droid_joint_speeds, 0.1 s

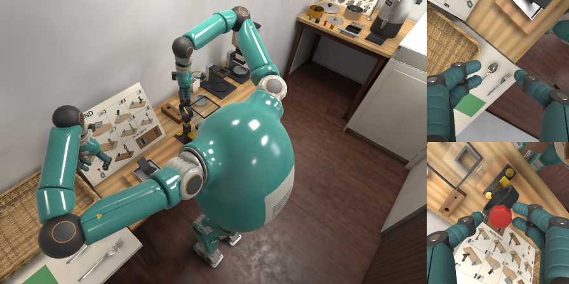R joints 121 53 -74 121 118 -87 -43, 313 -48 316, 0 0 -100, -73 68 1, 39, tips 0 -28 145, 12 28 146, -12 28 147. L joints -8 103 42 123 -66 100 -102, 295 383 303, 1 0 -100, -79 -61 0, 44, tips 0 31 146, 12 -30 147, -12 -30 147. Torso joints 469. Base. Camera -299 487 1059, 40 -48 -79, -73 -68 4

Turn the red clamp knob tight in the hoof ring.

[-0.25, -0.12, 0.28, -0.01, -0.15, -0.23, -2.00, 0.69, 0.000, 0.000, 0.000, 0.000, 0.000, 0.000, 0.000, 0.000, 0.000, -0.02, 0.01, -0.03, 0.00, -0.01, -0.02, -0.01, 0.65, 0.000, 0.000, 0.000, 0.000, 0.000, 0.000, 0.000, 0.000, 0.000, 0.005, 0.000, 0.000, 0.00]
